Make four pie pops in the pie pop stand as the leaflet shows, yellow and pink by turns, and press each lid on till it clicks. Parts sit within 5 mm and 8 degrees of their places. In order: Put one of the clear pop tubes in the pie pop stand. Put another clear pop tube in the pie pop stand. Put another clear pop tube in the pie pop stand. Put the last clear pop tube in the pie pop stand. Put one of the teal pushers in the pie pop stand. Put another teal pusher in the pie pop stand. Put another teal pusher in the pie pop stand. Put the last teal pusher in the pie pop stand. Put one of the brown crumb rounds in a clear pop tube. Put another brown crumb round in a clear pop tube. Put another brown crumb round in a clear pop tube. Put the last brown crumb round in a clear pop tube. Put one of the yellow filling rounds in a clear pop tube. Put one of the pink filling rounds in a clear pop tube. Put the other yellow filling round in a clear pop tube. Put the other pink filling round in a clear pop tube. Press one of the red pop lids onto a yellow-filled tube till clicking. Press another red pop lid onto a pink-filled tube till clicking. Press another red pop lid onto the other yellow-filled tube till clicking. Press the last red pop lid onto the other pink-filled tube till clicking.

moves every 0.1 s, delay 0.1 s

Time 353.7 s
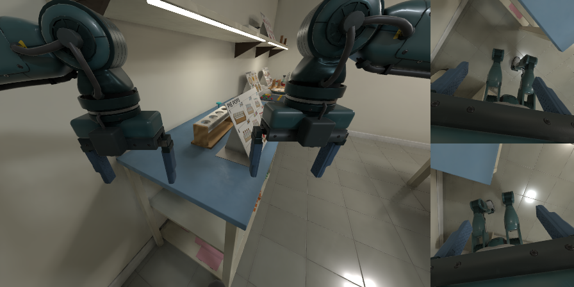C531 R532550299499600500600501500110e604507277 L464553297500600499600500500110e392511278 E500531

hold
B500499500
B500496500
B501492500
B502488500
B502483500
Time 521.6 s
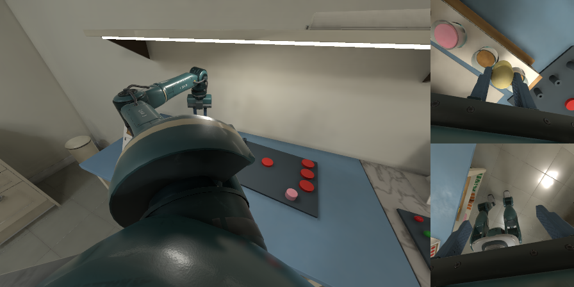C538 R579546213500600501526501403110e578504138 L478595412500599510600500506035e440545341 E575539

L489501501
hold
hold
hold
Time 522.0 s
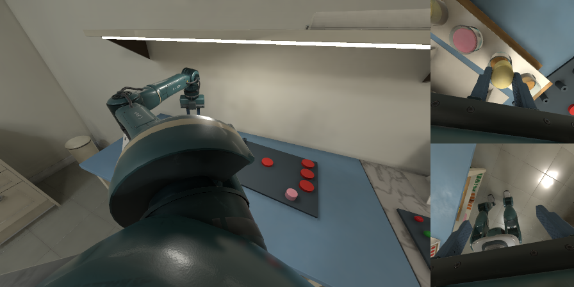C538 R579546213500600501526501403110e577504138 L474595413499599510600500508035e439546340 E575539

L499504499500500499500
L497509498500500497500
L497514498
L498517500
L500514500
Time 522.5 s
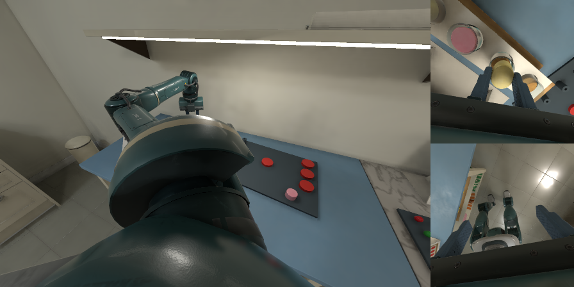C538 R579546213500600501526501403110e578504138 L473601412502599510600497509035e438547339 E575539

L500508500500500500522
hold
hold
hold
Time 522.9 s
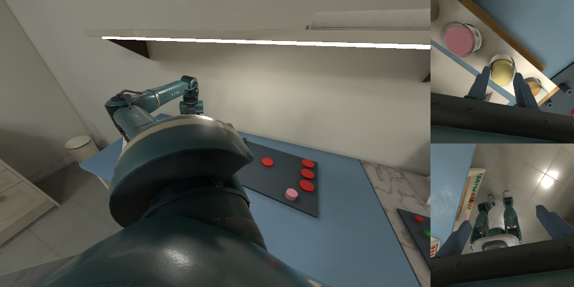C538 R579546213500600501526501403110e577504138 L473603412502599510600497509049e437548339 E575539

hold
hold
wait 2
L501494499
L505487497
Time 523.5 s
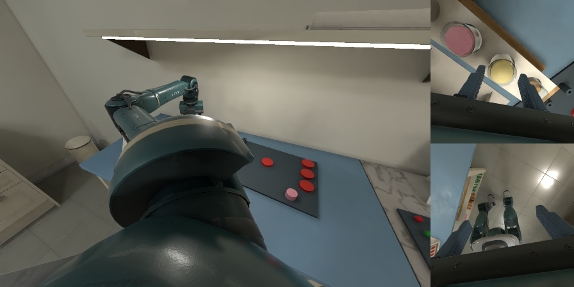C538 R579546213500600501526501403110e577504138 L473602412502599510600497509057e437547339 E575539

L517483488500501500500e498500498
L529484479500503500500e498502498
L539489472500506500500
L543493469499509500500
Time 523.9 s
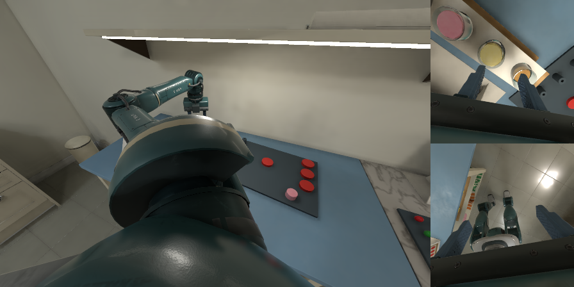C538 R579546213500600501526501403110e577504138 L483595404502599510600497504057e437547338 E575539

L545497467499511500500
L546499467499511500500e508501507
L546502466499511500500e509502508
L546505466499511500500e513500511
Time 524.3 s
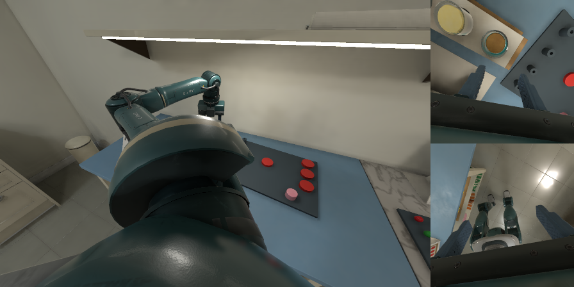C538 R579546213500600501526501403110e577504138 L504595388503600509599498487057e439547341 E575539

L545508467499510500500e516497513
L545511468499510500500e520497515
L544514468499510500500e524499516
L544515468499511500500
